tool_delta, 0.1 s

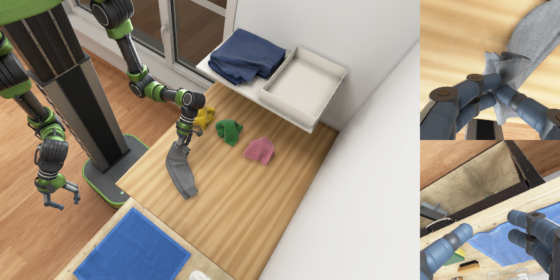R -486 1009 318, 24 91 -34, 86 -4 51, 37, tips 0 -27 146, 12 27 146, -12 27 146. L -63 1086 643, -3 100 -6, -48 -7 -87, 0, tips 0 15 143, 12 3 145, -12 1 144. Base. Camera 1241, 4 85 52, 100 -5 0

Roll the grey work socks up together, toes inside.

R500500500t500500500i500500500m500500500 L505504486499500499500t500475487i500520487m500518489 B500500500
